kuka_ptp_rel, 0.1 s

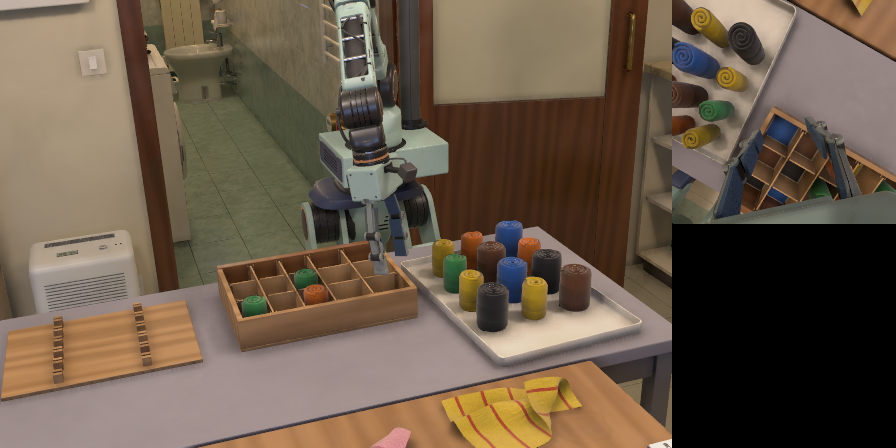R joints 28 39 11 85 3 53 -66, 587 -162 130, 11 12 -99, 71 -71 -1, 74. Torso joints 373. Base. Camera 1948 -633 801, -89 24 -39, 28 96 -5

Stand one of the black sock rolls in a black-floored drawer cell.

PTP_REL {A1 -3.44, A2 1.41, A3 -0.78, A4 -2.83, A5 -1.38, A6 1.63, A7 3.49}
